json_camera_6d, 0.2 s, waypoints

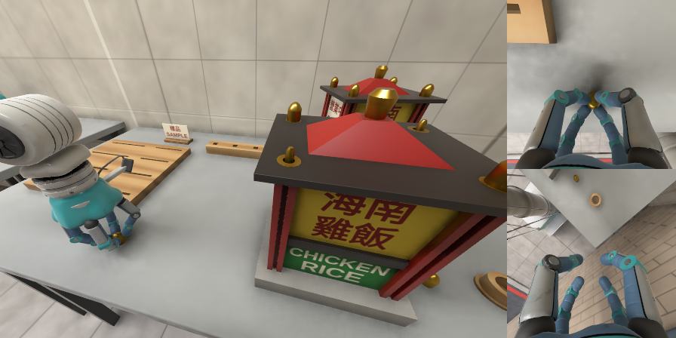R 433 -9 -10, 0 82 58, 98 10 -14, 37, tips 0 -25 123, 25 0 124, 0 25 123, -25 0 123. L -263 128 322, 2 82 57, 83 -32 45, 12, tips 0 15 120, 11 0 118, 0 -10 118, -13 0 119. Base. Head 15 35. Camera 308, 0 -82 -57
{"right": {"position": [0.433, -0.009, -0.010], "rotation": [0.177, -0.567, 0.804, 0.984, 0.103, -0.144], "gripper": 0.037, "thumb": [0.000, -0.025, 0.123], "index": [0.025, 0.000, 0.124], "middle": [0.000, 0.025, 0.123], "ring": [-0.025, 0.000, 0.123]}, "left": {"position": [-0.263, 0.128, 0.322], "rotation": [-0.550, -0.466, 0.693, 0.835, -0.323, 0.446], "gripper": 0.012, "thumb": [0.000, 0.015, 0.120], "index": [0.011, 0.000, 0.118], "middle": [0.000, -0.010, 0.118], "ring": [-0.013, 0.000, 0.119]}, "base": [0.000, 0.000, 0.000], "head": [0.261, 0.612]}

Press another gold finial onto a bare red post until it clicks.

{"right": {"position": [0.433, -0.009, -0.010], "rotation": [0.177, -0.567, 0.804, 0.984, 0.103, -0.144], "gripper": 0.037, "thumb": [0.000, -0.026, 0.123], "index": [0.026, 0.000, 0.123], "middle": [0.000, 0.025, 0.123], "ring": [-0.025, 0.000, 0.123]}, "left": {"position": [-0.263, 0.128, 0.322], "rotation": [-0.550, -0.466, 0.693, 0.835, -0.323, 0.446], "gripper": 0.000, "thumb": [0.000, -0.003, 0.107], "index": [-0.012, 0.000, 0.101], "middle": [0.000, 0.013, 0.100], "ring": [0.012, 0.000, 0.101]}, "base": [0.000, 0.000, 0.000], "head": [0.260, 0.612]}
